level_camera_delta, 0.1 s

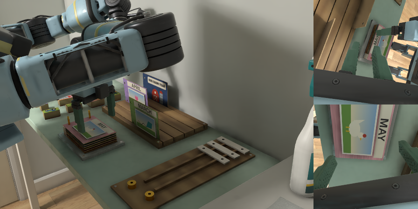R -190 414 872, 0 100 1, 59 -1 81, 110. L -121 290 1057, 8 78 -62, -64 -44 -63, 24. Base. Camera 1278, -2 39 92, 100 5 0

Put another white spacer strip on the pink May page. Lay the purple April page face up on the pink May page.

R532498466499481500500 L512515504509505489500 B500500500
